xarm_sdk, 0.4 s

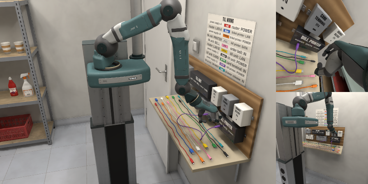R 284 462 1039, 7 12 -99, 45 88 14, 17, tips 17 24 107, 17 70 108, 7 43 74. Base. Camera 1160 -67 1664, -89 17 -41, 21 98 -3
arm.set_servo_cartesian([283.8, 461.8, 1038.7, 172.2, 0.4, 152.9])
arm.set_gripper_position(152)
arm.move_thumb(17.1, 24.3, 106.8)
arm.move_index(16.9, 69.6, 107.9)
arm.move_middle(6.6, 43.3, 73.7)
base.move(0.0, 0.0, 0.0)

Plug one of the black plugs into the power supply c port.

arm.set_servo_cartesian([293.9, 462.5, 1038.0, 168.9, -10.6, 140.9])
arm.set_gripper_position(150)
arm.move_thumb(16.8, 23.6, 106.9)
arm.move_index(16.8, 69.9, 108.0)
arm.move_middle(6.6, 43.3, 73.9)
